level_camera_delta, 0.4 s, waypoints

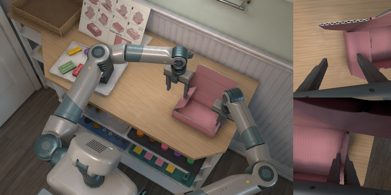R 393 1333 664, 1 100 -1, 85 -1 -53, 9. L 177 1242 797, 7 100 -5, 85 -8 -53, 81. Base. Camera 2224, 2 85 52, 100 -2 0

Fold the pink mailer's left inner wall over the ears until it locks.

R500510499498500499496 L527532484505500507501 B500500500
